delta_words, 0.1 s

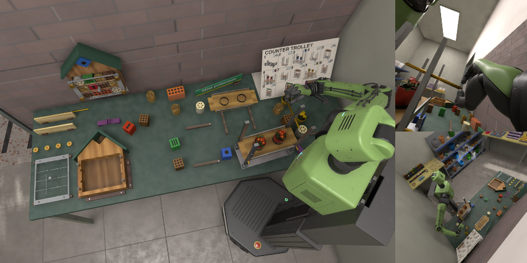R 412 1129 619, -80 42 -44, -47 -88 1, 8, tips 17 30 106, 18 64 108, 7 43 74, -10 40 66. Base. Camera 1381, -1 92 38, 100 1 0

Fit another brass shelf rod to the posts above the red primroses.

R right 1 near 1 tipnear 1 cw 2 tipleft 5 close 1t500500500i500500500m500500500r500500500
